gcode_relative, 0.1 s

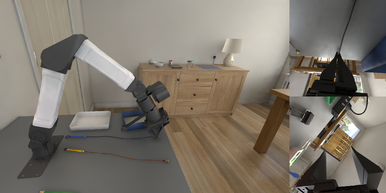R 281 -348 925, 89 44 -11, -28 73 63, 75. L 488 340 814, 51 -2 -86, 11 99 4, 3. Camera 360 -141 1221, 14 90 -40, 99 -14 4

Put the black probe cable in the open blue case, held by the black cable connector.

T2 G91 G1 X-2.7 Y1.3 Z14.6 A0.1 B-1.2 C0.3 S0.3
